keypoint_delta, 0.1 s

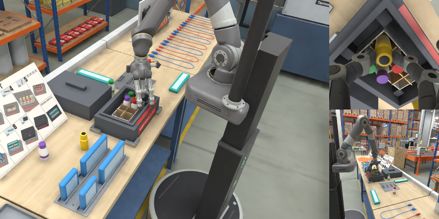R -29 831 1178, 2 100 -4, 39 -5 -92, 22, tips 0 -24 175, 30 95 176, 0 22 177, -30 98 175. Base. Camera 965, 7 61 79, 99 -12 0

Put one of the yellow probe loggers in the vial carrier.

R501505500505500487493501514t500508498i500500500m500488496r500501500 B500500500
